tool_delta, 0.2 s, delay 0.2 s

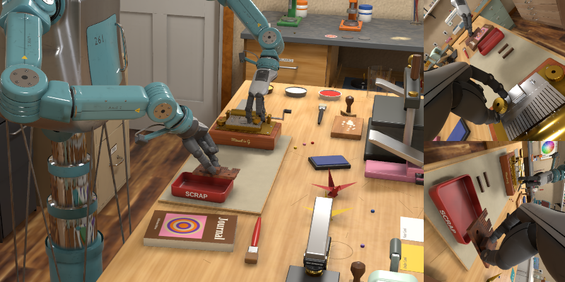R 17 649 1497, 54 82 -20, 27 6 96, 8, tips 15 30 124, 15 61 125, 7 45 63. L 139 663 1878, 0 100 -1, 25 1 97, 3, tips 0 -33 124, 31 -58 125, 7 -44 70. Base. Camera 755, 1 36 93, 100 -2 0

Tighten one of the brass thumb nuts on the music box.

R500500499500500500492t502516495i503484494m500500500 L501500500500500500514t517510500i484490500m500500500 B500500500
